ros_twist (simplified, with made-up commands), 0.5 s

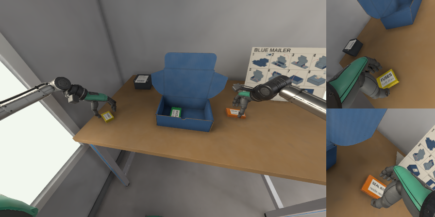R 650 -280 34, 0 0 -100, 100 -6 0, 73, tips 15 2 124, 21 90 125, 4 90 126, -12 91 122, -27 91 109. L 521 402 35, -2 0 -100, -79 62 1, 63, tips 15 -8 125, 21 -86 126, 4 -86 125, -12 -87 122, -27 -89 109. Base. Camera 155 16 421, 75 15 -65, 18 -98 -3

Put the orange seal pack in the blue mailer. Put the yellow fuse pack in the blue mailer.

right_twist: {linear: {x: 0.000, y: 0.000, z: -0.025}, angular: {x: 0.00, y: 0.00, z: 0.00}}
right_gripper: {position: 0.073}
right_thumb: {thumb_x: 0.000, thumb_y: 0.000, thumb_z: 0.000}
right_index: {index_x: 0.000, index_y: 0.000, index_z: 0.000}
right_middle: {middle_x: 0.000, middle_y: 0.000, middle_z: 0.000}
right_ring: {ring_x: 0.000, ring_y: 0.000, ring_z: 0.000}
right_little: {little_x: 0.000, little_y: 0.000, little_z: 0.000}
left_twist: {linear: {x: -0.002, y: 0.000, z: -0.028}, angular: {x: 0.00, y: 0.00, z: 0.00}}
left_gripper: {position: 0.063}
left_thumb: {thumb_x: 0.000, thumb_y: 0.000, thumb_z: 0.000}
left_index: {index_x: 0.000, index_y: 0.000, index_z: 0.000}
left_middle: {middle_x: 0.000, middle_y: 0.000, middle_z: 0.000}
left_ring: {ring_x: 0.000, ring_y: 0.000, ring_z: 0.000}
left_little: {little_x: 0.000, little_y: 0.000, little_z: 0.000}
cmd_vel: {linear: {x: 0.000, y: 0.000}, angular: {z: 0.000}}
